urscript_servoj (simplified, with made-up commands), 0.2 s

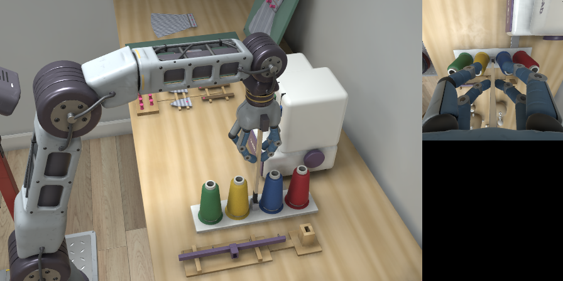R joints -8 14 82 0 84 9, 830 72 184, 0 -1 -100, 100 -1 0, 35, tips 18 -26 147, 18 25 146, -18 10 145, -18 -10 145. Torso joints 151. Camera 560 -707 944, 16 73 -66, 98 -21 -1
servoj([-0.1414, 0.2445, 1.4254, -0.0050, 1.4723, 0.1484])
rq_move(184)
set_thumb([0.018, -0.026, 0.147])
set_index([0.018, 0.025, 0.146])
set_middle([-0.018, 0.010, 0.145])
set_ring([-0.018, -0.010, 0.145])
set_torso([0.151])

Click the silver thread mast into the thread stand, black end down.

servoj([-0.1425, 0.2451, 1.4144, -0.0074, 1.4832, 0.1497])
rq_move(180)
set_index([0.018, 0.026, 0.146])
set_middle([-0.018, 0.011, 0.145])
